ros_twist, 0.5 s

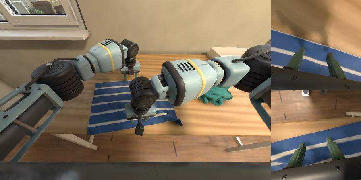R 375 -17 831, 0 2 -100, -15 99 2, 53. L 648 31 830, 1 0 -100, 16 -99 0, 56. Base. Head 0 50. Camera 210 0 1246, 64 0 -77, 0 -100 0

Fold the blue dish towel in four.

right_twist: {linear: {x: 0.000, y: 0.000, z: -0.016}, angular: {x: 0.00, y: 0.00, z: 0.00}}
right_gripper: {position: 0.053}
left_twist: {linear: {x: 0.000, y: -0.002, z: -0.018}, angular: {x: 0.00, y: 0.00, z: 0.00}}
left_gripper: {position: 0.056}
cmd_vel: {linear: {x: 0.000, y: 0.000}, angular: {z: 0.000}}
head: {pan: 0.00, tilt: 0.00}
